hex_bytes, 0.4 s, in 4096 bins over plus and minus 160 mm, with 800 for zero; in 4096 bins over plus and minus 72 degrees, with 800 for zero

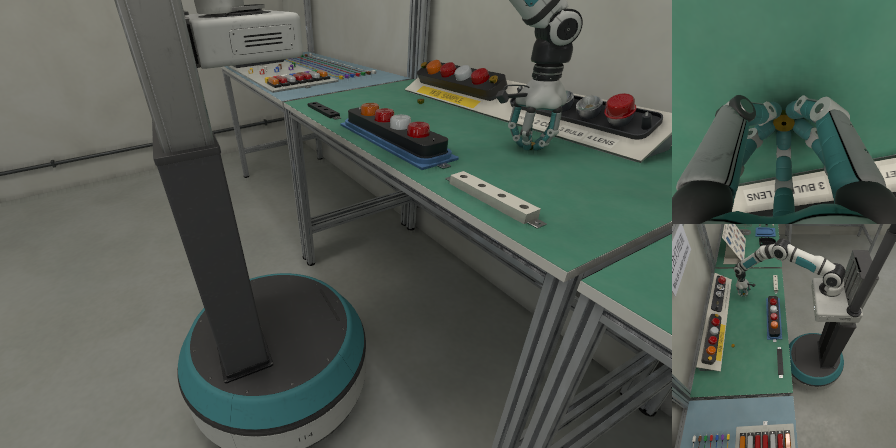R 462 348 887, 0 100 0, 71 0 70, 20, tips 0 -18 147, 17 -6 147, 11 14 147, -11 14 147, -17 -6 147. Base. Camera 1167, -3 53 85, 100 6 0

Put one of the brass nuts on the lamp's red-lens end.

88674255B8028017CBF75800800800800800800800800800804811802800800800800800800
